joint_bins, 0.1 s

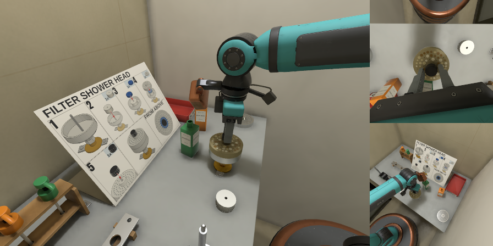R joints 2 -12 114 0 78 -21, 527 -18 134, 0 0 -100, -32 95 0, 35. Camera 430 411 458, 41 -73 -56, -88 -48 -1

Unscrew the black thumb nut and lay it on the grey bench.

128 128 128 127 128 172 80
